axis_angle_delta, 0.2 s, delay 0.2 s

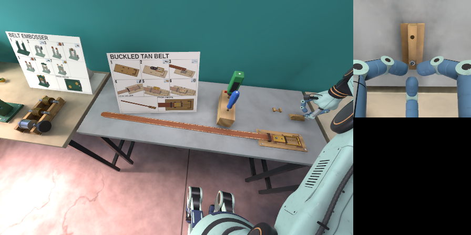R 528 -389 40, -1 0 -100, 87 -50 -1, 16, tips 0 -16 132, 13 8 132, -14 8 132. Base. Head 9 57. Camera 48 220 607, 53 8 -84, 15 -99 0

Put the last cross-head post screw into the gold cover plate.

position: 0.1 0.0 -0.3; rotation: 0.41 -0.91 -0.01 0.3; gripper: 1.2; thumb: 0.0 0.1 0.0; index: -0.1 -0.1 -0.1; middle: 0.1 0.0 0.0
base: 0.0 0.0 0.0
